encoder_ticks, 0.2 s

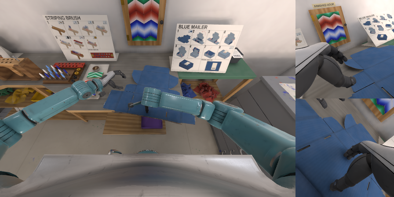R joints 52 14 -77 106 17 -95 78, 420 5 23, -9 1 -100, 100 1 -9, 84, tips 15 -2 125, 21 96 125, 5 98 126. L joints 39 52 -56 101 42 -13 44, 542 158 79, 26 -57 -78, -88 19 -44, 54, tips 15 -16 124, 21 -82 126, 4 -86 125. Torso joints 337. Base. Head 0 57. Camera 127 0 539, 54 0 -84, 0 -100 0
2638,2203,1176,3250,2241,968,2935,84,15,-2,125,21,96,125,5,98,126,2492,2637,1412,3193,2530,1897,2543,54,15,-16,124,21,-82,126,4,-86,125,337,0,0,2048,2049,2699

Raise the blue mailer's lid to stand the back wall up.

2638,2201,1180,3241,2251,972,2930,85,15,-2,125,21,97,125,6,100,126,2552,2620,1384,3174,2447,1840,2454,60,15,-11,124,21,-83,126,4,-83,125,337,0,0,2048,2050,2699
